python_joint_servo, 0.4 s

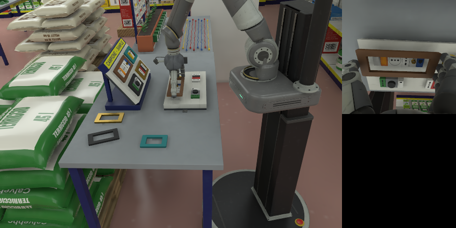R joints 16 25 -28 127 11 38 35, 370 -278 76, -1 0 -100, -26 -97 0, 152, tips 0 -111 164, 30 107 167, 0 108 167, -30 108 166. Torso joints 821. Base. Camera 567 1040 773, -10 -83 -55, -98 16 -7
arm.servo_j([0.285, 0.432, -0.492, 2.218, 0.196, 0.666, 0.609])
arm.gripper.move(0.152)
arm.move_thumb(0.000, -0.111, 0.164)
arm.move_index(0.030, 0.107, 0.167)
arm.move_middle(0.000, 0.108, 0.167)
arm.move_ring(-0.030, 0.108, 0.166)
torso.move(0.821)
base.move(0.000, 0.000, 0.000)

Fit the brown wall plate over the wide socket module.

arm.servo_j([0.292, 0.454, -0.481, 2.222, 0.222, 0.629, 0.607])
arm.move_thumb(0.000, -0.096, 0.172)
arm.move_index(0.030, 0.100, 0.171)
arm.move_middle(0.000, 0.098, 0.172)
arm.move_ring(-0.030, 0.101, 0.170)
